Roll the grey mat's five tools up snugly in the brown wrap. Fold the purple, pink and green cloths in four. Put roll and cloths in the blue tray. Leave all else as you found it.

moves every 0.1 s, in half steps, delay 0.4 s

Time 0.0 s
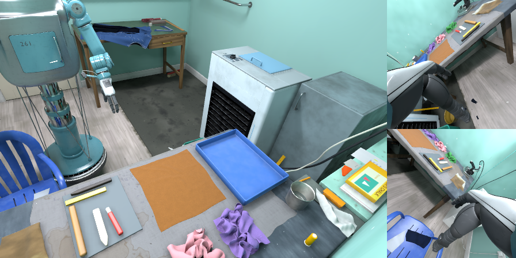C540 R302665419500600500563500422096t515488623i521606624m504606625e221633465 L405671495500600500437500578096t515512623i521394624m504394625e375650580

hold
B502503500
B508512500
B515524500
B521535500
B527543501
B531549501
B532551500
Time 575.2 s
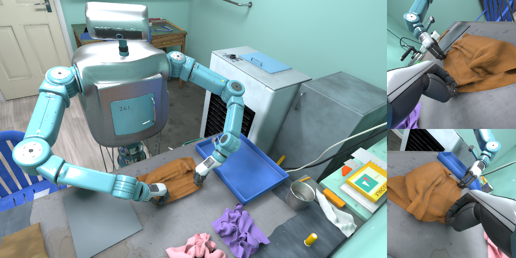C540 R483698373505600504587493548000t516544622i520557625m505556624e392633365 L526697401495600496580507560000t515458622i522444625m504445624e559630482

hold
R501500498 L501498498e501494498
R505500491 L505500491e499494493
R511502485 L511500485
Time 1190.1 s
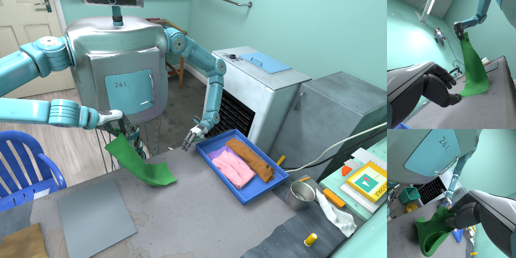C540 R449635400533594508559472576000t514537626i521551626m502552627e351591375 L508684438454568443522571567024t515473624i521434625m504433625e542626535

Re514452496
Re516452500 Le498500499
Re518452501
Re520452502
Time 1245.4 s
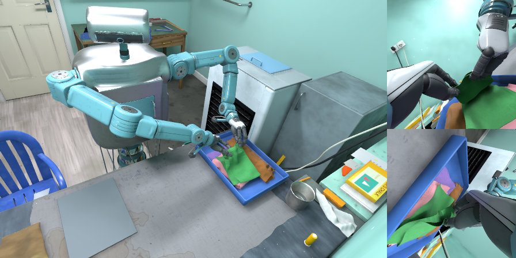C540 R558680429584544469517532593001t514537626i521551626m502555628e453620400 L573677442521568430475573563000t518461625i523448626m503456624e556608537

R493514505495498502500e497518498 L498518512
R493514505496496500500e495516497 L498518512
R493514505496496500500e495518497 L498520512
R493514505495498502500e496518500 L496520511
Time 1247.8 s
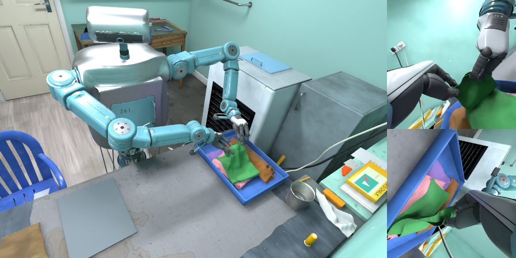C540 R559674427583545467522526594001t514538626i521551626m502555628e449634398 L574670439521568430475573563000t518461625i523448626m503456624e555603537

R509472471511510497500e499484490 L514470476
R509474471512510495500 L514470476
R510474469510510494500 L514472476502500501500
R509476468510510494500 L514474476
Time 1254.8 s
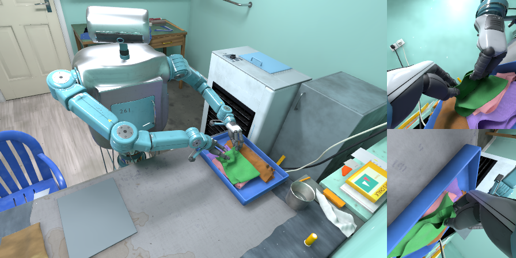C540 R557688431586543471511539591001t514538625i522552625m503557627e449641402 L571686445520568430475573564000t518460624i522445627m504452624e520657554

Ri500499500
R495500504 L498500503i500501500m500501500
R488498509 L497500510
R482496511e488512489 L495498513
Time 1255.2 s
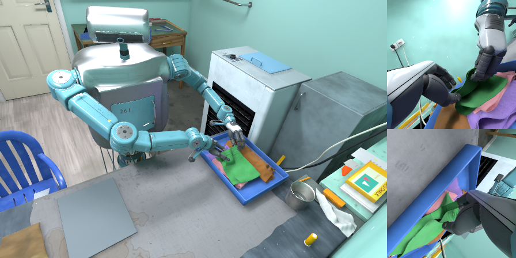C540 R557688430585543471511539591021t515529624i521565625m504565625e448641402 L572686446521568430475573564024t515473625i521434625m504434625e520657554

R482496511e485518489 L494498515
R481496510e487516490 L494496515
R480494512 L494496515
R480492512 L495494513498500499500
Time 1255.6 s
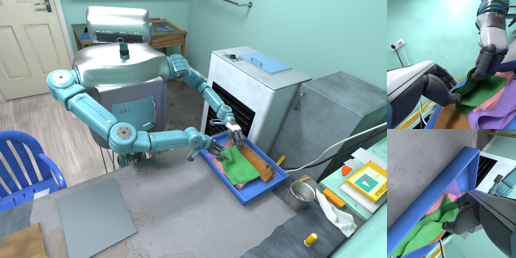C540 R555688432585543471511539591020t515529625i521564625m504565625e448641401 L571686447521568430475573564022t515472624i521435625m504434625e519656555

R481494510 L495494513
R482492508 L495492513
R480490507 L497492514
R477486508 L497486517
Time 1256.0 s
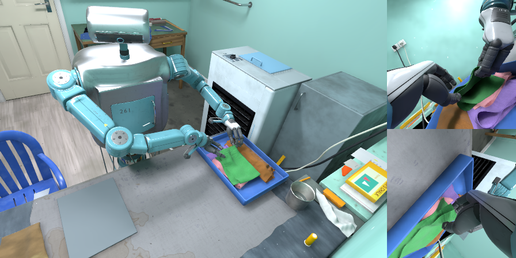C540 R552687434585543471512539591020t515529625i521564625m504565625e445644399 L570685450521568430475573564022t515472624i521435625m504435625e517655557

R472480509 L498476520
R468474507 L498466520
R471470507e488488477 L499462518
R476470502e493478475 L502460517
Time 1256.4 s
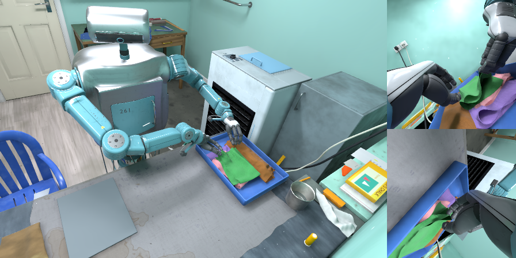C540 R548685435585543471512539591020t515529625i521564625m504565625e442646396 L569683453521568430475573563022t515472624i521435625m504435625e514654559

R479472500 L503460515
R485478498 L504470509
L501484503
hold
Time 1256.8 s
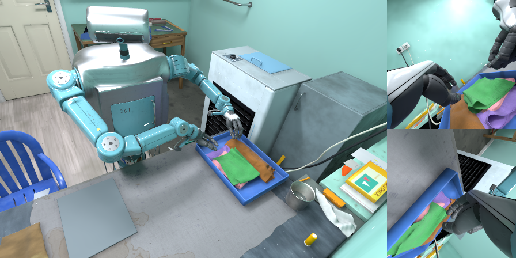C540 R541679437586543471512539591020t515529625i521564625m504565625e439645392 L569676457521568430475573563022t515472624i521435625m504435625e513649562

hold
hold
R486484492503504502500t500495500i500505500m500505500 L503486504502500501500t500506500i500494500m500494500
R471468482509506505500t500489500i500511500m500511500 L508470507t500511500i500489500m500489500
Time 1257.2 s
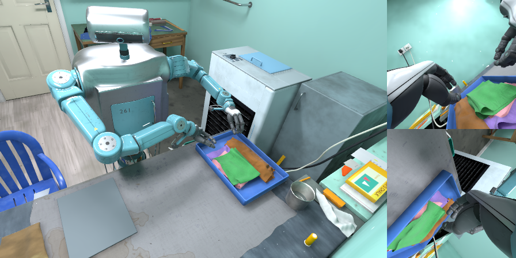C540 R538675437585543471512539591020t515529625i521564625m504565625e438643389 L569671459521568430475573563022t515472624i521435625m504435625e514644565

R460456473510508506500t500485500i500515500m500515500e475476463 L508456509503502502500t500516500i500484500m500484500
R453452469511510509500t500485500i500515500m500515500e474456453 L510450510t500514500i500487500m500487500
R451448468513512510500e469456453 L512450511503502502500i500492500m500492500
R451448468514512508500e465466460 L513448510e509458508
R451446468514510508500 L511448509504502500500e507462508
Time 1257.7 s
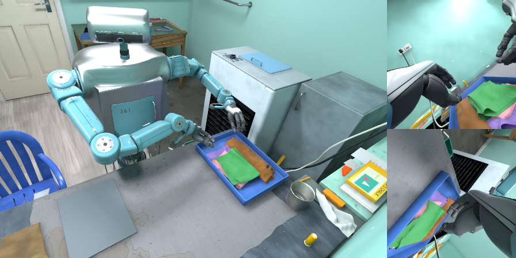C540 R535672435584545470513537592030t515524625i521569625m504570625e436642387 L570668460521569430475573564033t515477624i521429625m504429625e515641566

R451446468514510508500 L510448510e503470506
R452446466512512507500 L510448510503502502500e499484506
R452448466512512507500 L512448511e498494503
R452448466514512508500e463482477 L512448511503500502500e499496502
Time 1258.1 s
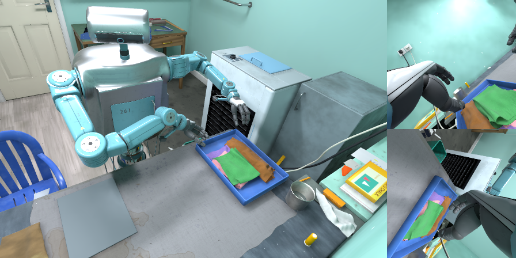C540 R525662429579553468519529594059t515510625i521584625m504584625e429635377 L572657462519571432475571566059t515490624i521416625m504416625e518630568

R454448467512510507500e465488480 L512448511e502494501
R460456473509508508500 L509456508502500501500e503500499
R469464478508508507500 L508466507502502501500e505506498
R484480488505504503500 L504480505
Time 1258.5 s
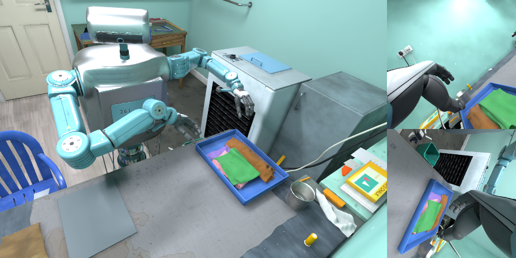C540 R516652423574559468524522595060t515509625i521584625m504584625e421629371 L574647464517572433475569568060t515491624i521416625m504416625e518626569

hold
hold
hold
R500500500
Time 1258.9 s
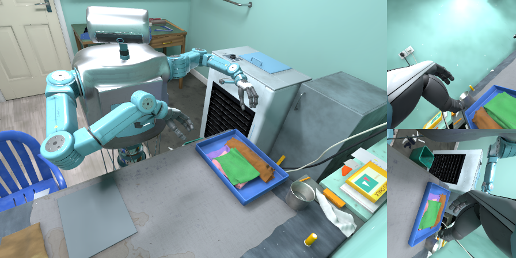C540 R505641416568566468530515594060t515509625i521584625m504584625e414626367 L576637466516574435475567570060t515491624i521416625m504416625e519625569

hold
hold
hold
hold
